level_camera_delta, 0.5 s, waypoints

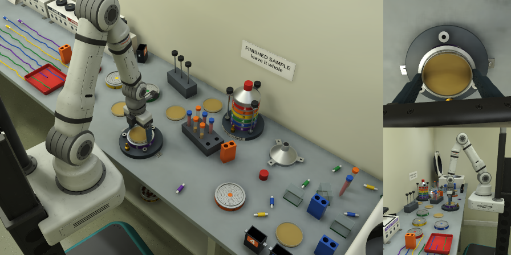R -198 1142 1064, 0 100 0, 76 0 -65, 88. Base. Camera 1203, 0 72 69, 100 0 0

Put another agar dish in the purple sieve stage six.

R500500500500501500511 B500500500
